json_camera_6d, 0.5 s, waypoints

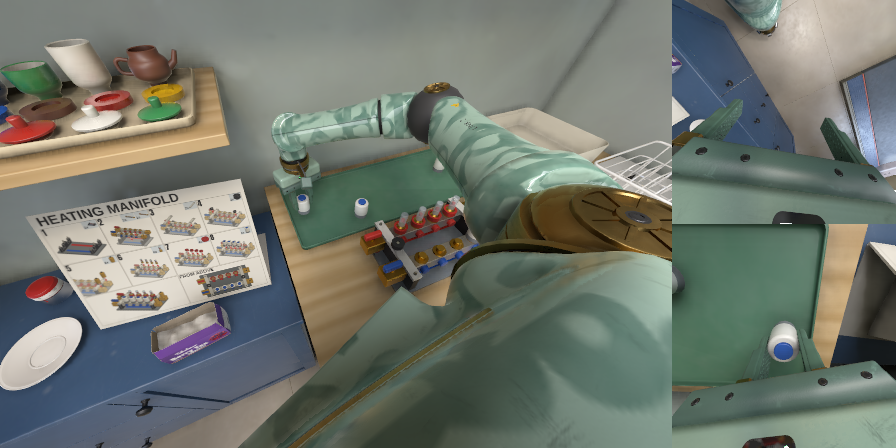R -96 -63 654, 2 64 76, -80 47 -37, 36. L -446 393 42, -1 64 76, -31 73 -61, 110. Base. Head -42 50. Camera 1408, 0 -64 -77
{"right": {"position": [-0.096, -0.063, 0.654], "rotation": [0.598, 0.605, -0.526, -0.801, 0.468, -0.372], "gripper": 0.036}, "left": {"position": [-0.446, 0.393, 0.042], "rotation": [0.951, 0.242, -0.193, -0.309, 0.726, -0.615], "gripper": 0.110}, "base": [0.000, 0.000, 0.000], "head": [-0.732, 0.872]}

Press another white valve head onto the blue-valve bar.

{"right": {"position": [-0.096, -0.098, 0.612], "rotation": [0.597, 0.604, -0.528, -0.802, 0.468, -0.371], "gripper": 0.031}, "left": {"position": [-0.445, 0.393, 0.042], "rotation": [0.951, 0.242, -0.193, -0.309, 0.726, -0.614], "gripper": 0.110}, "base": [0.000, 0.000, 0.000], "head": [-0.731, 0.871]}
